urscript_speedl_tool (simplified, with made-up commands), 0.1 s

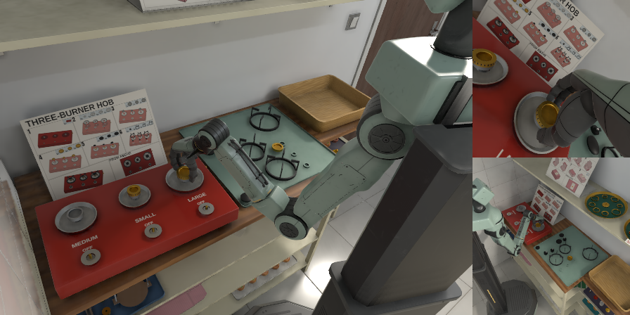R -108 795 832, 0 100 0, -65 0 76, 60, tips 19 15 148, 31 94 150, 8 94 150, -13 51 68. Base. Camera 909, 6 65 76, 100 -9 0

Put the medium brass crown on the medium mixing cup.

speedl(in_tool([-0.021, -0.006, -0.080, 0.00, 0.00, 0.00]), a=5)
rq_move(105)
set_thumb([-0.001, 0.021, 0.000])
set_index([0.000, 0.000, 0.000])
set_middle([0.000, 0.000, 0.000])
set_ring([0.000, -0.003, 0.017])
set_base([0.000, 0.000, 0.00])
